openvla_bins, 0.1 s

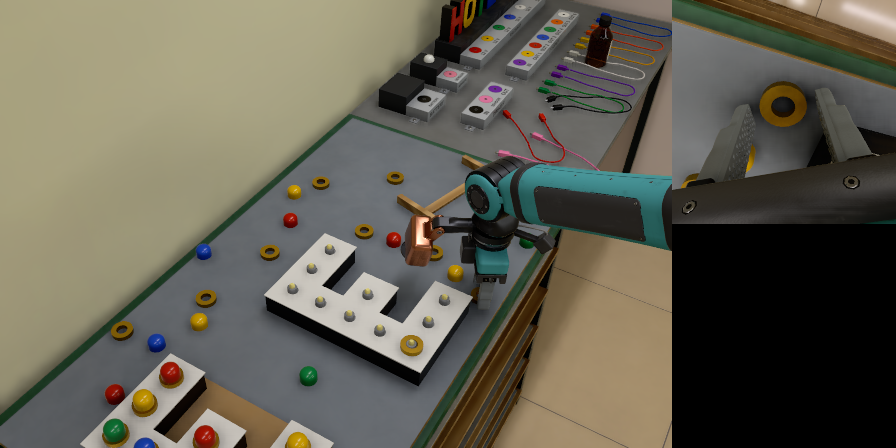R 252 114 1224, 1 75 66, -5 66 -75, 49. Camera 927, -2 -75 -66

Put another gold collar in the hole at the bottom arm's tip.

128 129 129 128 128 128 114
